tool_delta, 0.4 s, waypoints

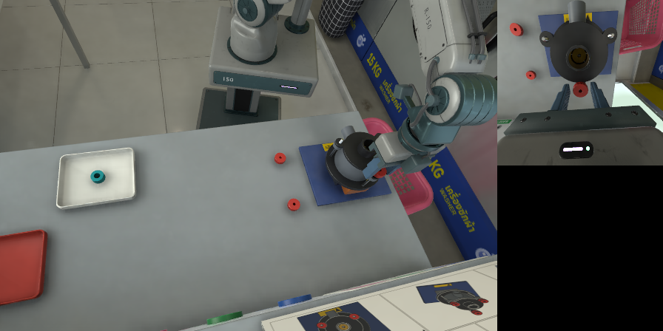R 332 508 269, 0 100 0, 97 0 25, 40. Camera 1463, 10 88 46, 99 -11 0

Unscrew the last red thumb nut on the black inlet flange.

R500500500499499499460
